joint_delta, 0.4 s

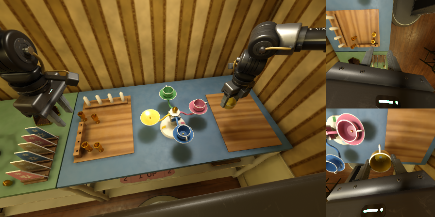R joints 102 49 -117 107 -71 3 -48, 491 -366 1011, 0 0 -100, 25 -97 0, 57. L joints 134 32 -126 131 -59 21 -100, 411 234 1162, 0 0 -100, -97 24 0, 38. Torso joints 843. Base. Camera 123 -11 1530, 59 -9 -80, -16 -99 0

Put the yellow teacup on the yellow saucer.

R484360523493512508376490 L501501500499500501499500
